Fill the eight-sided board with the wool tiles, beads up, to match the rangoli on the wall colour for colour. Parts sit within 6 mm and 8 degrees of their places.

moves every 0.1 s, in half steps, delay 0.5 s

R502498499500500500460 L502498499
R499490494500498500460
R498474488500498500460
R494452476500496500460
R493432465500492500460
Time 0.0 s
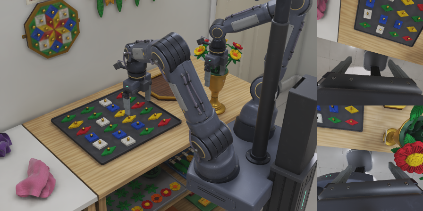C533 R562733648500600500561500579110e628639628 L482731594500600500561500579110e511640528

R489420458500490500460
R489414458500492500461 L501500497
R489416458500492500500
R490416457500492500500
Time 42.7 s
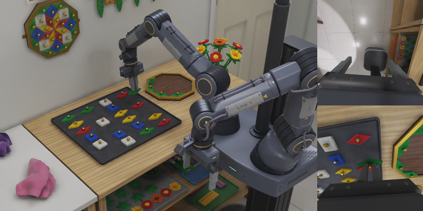C533 R477779710513598484578500563011e505672669 L533731496500600500441500581110e604640504

R612498535500480500500
R614498534500482500500
R612500530500482500500
R608506528500484500500
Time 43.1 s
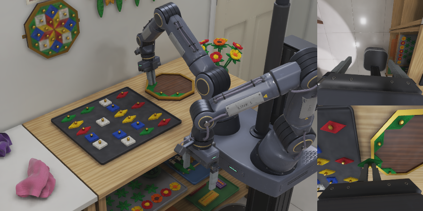C533 R500778718514598486569500572011e514668673 L533731496500600500441500581110e604640504

R595510519500488500500
R574518514502492499500
R542524507
R519526501
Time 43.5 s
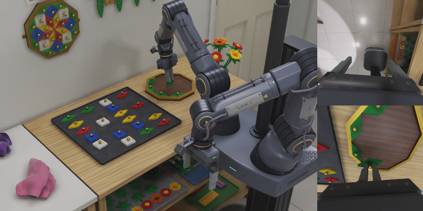C533 R523778725517598487558501581011e522667677 L533731496500600500441500581110e604640504

R506520499
R502510499
R502502499
hold
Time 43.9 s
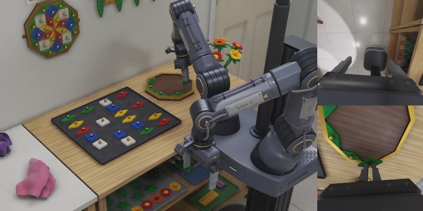C533 R540781729518598489552500586011e527669681 L533731496500600500441500581110e604640504

hold
hold
R501510497
R501522497
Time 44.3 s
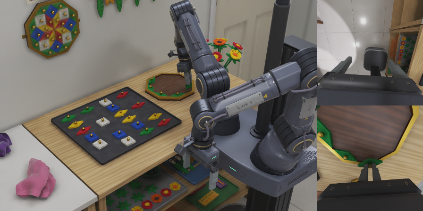C533 R542785729518598489552500586011e527670682 L533731496500600500441500581110e604640504

R501526497
R502520499
R504514498
R505510497
R505506497
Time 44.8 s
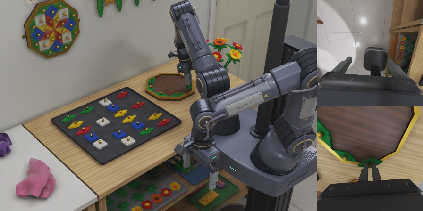C533 R542788729518598489552500586011e527672683 L533731496500600500441500581110e604640504

R504504498
R502502499
hold
hold
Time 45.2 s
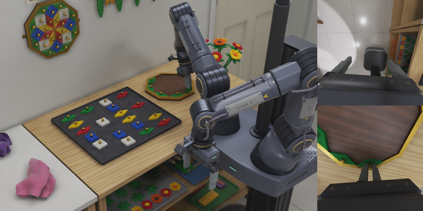C533 R542791729518598489552500586011e527674684 L533731496500600500441500581110e604640504

R502500499500498500520
hold
hold
hold
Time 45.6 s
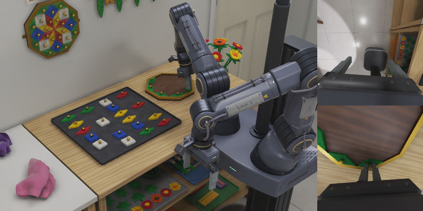C533 R542792729518598489552500586011e527674685 L533731496500600500441500581110e604640504

hold
hold
R502494499
R498474496
R492452489500502500500
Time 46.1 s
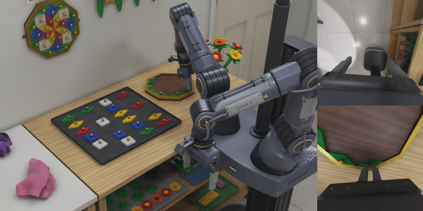C533 R542792729518598489551500586031e527674685 L533731496500600500441500581110e604640504

R470446462500506500500
R448454433500512500500
R433472411500518500500
R431486406501524502500
